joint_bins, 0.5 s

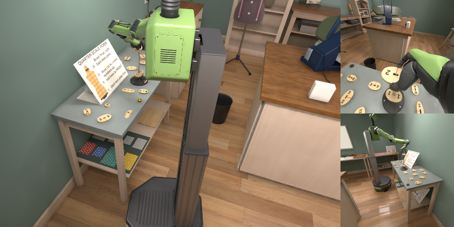R joints 35 51 28 -104 160, 263 -714 1050, -16 -45 -88, -96 27 3, 35, tips 15 13 125, 15 80 125, 6 45 63, -11 43 56. Torso joints 899. Base. Camera 35 889 1811, -1 -77 -64, -100 -4 6

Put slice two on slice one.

127 127 126 132 131 53 128 128 128 128 128 128 128 128 128 128 128 128 128 128 128 128
